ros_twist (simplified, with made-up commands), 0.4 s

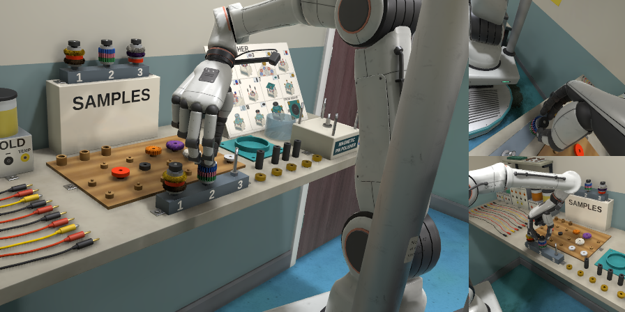R 478 112 96, 0 0 -100, -67 75 0, 30, tips 21 41 177, 34 92 178, 9 92 178, -14 57 94, -30 56 85. Base. Camera -360 558 463, 80 -49 -36, -49 -87 10

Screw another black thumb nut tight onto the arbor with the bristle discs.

twist: {linear: {x: -0.002, y: -0.002, z: 0.000}, angular: {x: 0.00, y: 0.00, z: -0.09}}
gripper: {position: 0.023}
thumb: {thumb_x: 0.000, thumb_y: 0.011, thumb_z: 0.000}
index: {index_x: 0.000, index_y: -0.010, index_z: 0.000}
middle: {middle_x: 0.000, middle_y: -0.012, middle_z: 0.000}
ring: {ring_x: 0.000, ring_y: 0.000, ring_z: 0.000}
little: {little_x: 0.000, little_y: 0.000, little_z: 0.000}
cmd_vel: {linear: {x: 0.000, y: 0.000}, angular: {z: 0.000}}
